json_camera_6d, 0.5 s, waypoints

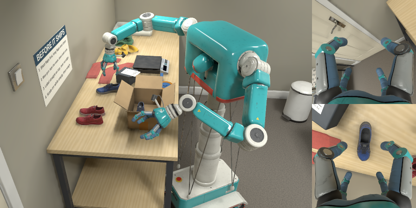R -295 -208 1829, -9 84 54, -48 44 -76, 92, tips 0 -53 123, 52 0 123, 0 52 123, -52 0 123. L -60 100 1161, -86 49 11, -17 -48 86, 92, tips 0 53 123, 52 0 123, 0 -53 123, -53 0 123. Base. Camera 997, 1 -83 -56
{"right": {"position": [-0.295, -0.208, 1.829], "rotation": [0.875, 0.323, -0.362, -0.477, 0.440, -0.761], "gripper": 0.092, "thumb": [0.000, -0.053, 0.123], "index": [0.052, 0.000, 0.123], "middle": [0.000, 0.052, 0.123], "ring": [-0.052, 0.000, 0.123]}, "left": {"position": [-0.060, 0.100, 1.161], "rotation": [-0.477, -0.728, -0.493, -0.166, -0.476, 0.863], "gripper": 0.092, "thumb": [0.000, 0.053, 0.123], "index": [0.052, 0.000, 0.123], "middle": [0.000, -0.053, 0.123], "ring": [-0.053, 0.000, 0.123]}, "base": [0.000, 0.000, 0.000]}

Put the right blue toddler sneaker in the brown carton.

{"right": {"position": [-0.295, -0.104, 1.895], "rotation": [0.850, 0.348, -0.396, -0.519, 0.427, -0.740], "gripper": 0.092, "thumb": [0.000, -0.053, 0.123], "index": [0.053, 0.000, 0.123], "middle": [0.000, 0.052, 0.123], "ring": [-0.052, 0.000, 0.123]}, "left": {"position": [-0.059, 0.100, 1.162], "rotation": [-0.477, -0.728, -0.493, -0.166, -0.476, 0.863], "gripper": 0.093, "thumb": [0.000, 0.053, 0.123], "index": [0.053, 0.000, 0.123], "middle": [0.000, -0.053, 0.123], "ring": [-0.053, 0.000, 0.123]}, "base": [0.000, 0.000, 0.000]}
